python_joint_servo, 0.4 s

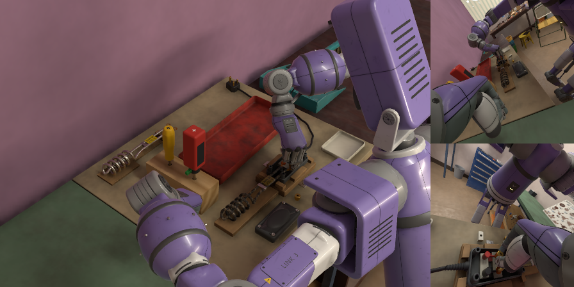R joints 122 29 -99 94 128 -86 -100, 406 -51 902, -1 1 -100, -94 34 1, 2, tips 15 34 124, 16 58 125, 6 44 64, -10 41 57. L joints 109 106 -73 119 126 -73 -59, 330 359 981, 0 0 -100, -36 93 0, 0, tips 21 -44 80, 17 -46 124, 6 -44 75, -10 -40 66. Torso joints 374. Base. Camera -335 856 1926, 58 -50 -64, -64 -77 2
right.servo_j([2.123, 0.512, -1.722, 1.644, 2.235, -1.507, -1.737])
right.gripper.move(0.002)
right.move_thumb(0.015, 0.034, 0.124)
right.move_index(0.016, 0.058, 0.125)
right.move_middle(0.006, 0.044, 0.064)
right.move_ring(-0.010, 0.041, 0.057)
left.servo_j([1.907, 1.851, -1.279, 2.076, 2.207, -1.277, -1.027])
left.gripper.move(0.000)
left.move_thumb(0.021, -0.044, 0.080)
left.move_index(0.017, -0.046, 0.124)
left.move_middle(0.006, -0.044, 0.075)
left.move_ring(-0.010, -0.040, 0.066)
torso.move(0.374)
base.move(0.000, 0.000, 0.000)

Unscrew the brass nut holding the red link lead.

right.servo_j([2.191, 0.271, -1.816, 1.597, 2.095, -1.826, -2.384])
right.gripper.move(0.000)
right.move_thumb(0.016, 0.046, 0.120)
right.move_index(0.018, 0.046, 0.121)
right.move_middle(0.006, 0.045, 0.063)
right.move_ring(-0.010, 0.044, 0.056)
left.servo_j([1.905, 1.851, -1.283, 2.076, 2.206, -1.273, -1.030])
left.move_index(0.017, -0.047, 0.125)
left.move_ring(-0.010, -0.040, 0.067)
torso.move(0.375)
